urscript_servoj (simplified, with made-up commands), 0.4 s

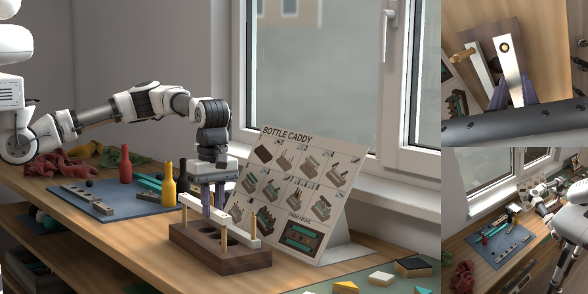R joints 10 106 91 90 74 89 -4, 546 -455 123, 0 0 -100, -99 10 0, 22. Torso joints 586. Base. Camera -245 -1674 538, 55 82 -18, 83 -56 0
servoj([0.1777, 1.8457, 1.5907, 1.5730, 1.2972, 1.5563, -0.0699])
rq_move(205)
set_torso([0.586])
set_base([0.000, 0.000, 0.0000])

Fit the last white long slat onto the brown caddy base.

servoj([0.1777, 1.8327, 1.6034, 1.5794, 1.3099, 1.5426, -0.0723])
rq_move(255)
set_base([0.000, 0.000, -0.0001])
